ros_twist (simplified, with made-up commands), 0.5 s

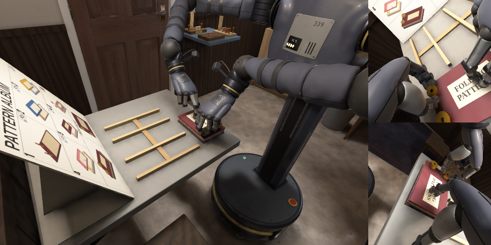R 454 -157 36, 2 5 -100, -4 100 5, 96, tips 15 -12 123, 24 106 124, 6 107 125, -10 41 66, -21 39 60. L 470 -8 43, 0 0 -100, -100 -6 0, 18, tips 15 -29 124, 24 -63 125, 6 -63 125, -10 -40 64, -21 -39 58. Base. Camera 800 366 451, -42 -67 -61, -86 51 4

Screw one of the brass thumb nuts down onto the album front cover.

right_twist: {linear: {x: 0.000, y: 0.000, z: 0.000}, angular: {x: 0.00, y: 0.00, z: 0.00}}
right_gripper: {position: 0.096}
right_thumb: {thumb_x: 0.000, thumb_y: 0.000, thumb_z: 0.000}
right_index: {index_x: 0.000, index_y: 0.000, index_z: 0.000}
right_middle: {middle_x: 0.000, middle_y: 0.000, middle_z: 0.000}
right_ring: {ring_x: 0.000, ring_y: 0.000, ring_z: 0.000}
right_little: {little_x: 0.000, little_y: 0.000, little_z: 0.000}
left_twist: {linear: {x: -0.002, y: 0.001, z: -0.002}, angular: {x: 0.01, y: 0.01, z: -1.85}}
left_gripper: {position: 0.003}
left_thumb: {thumb_x: 0.000, thumb_y: 0.000, thumb_z: 0.000}
left_index: {index_x: 0.000, index_y: 0.000, index_z: 0.000}
left_middle: {middle_x: 0.000, middle_y: 0.000, middle_z: 0.000}
left_ring: {ring_x: 0.000, ring_y: 0.000, ring_z: -0.010}
left_little: {little_x: 0.001, little_y: -0.001, little_z: -0.008}
cmd_vel: {linear: {x: 0.000, y: 0.000}, angular: {z: 0.000}}
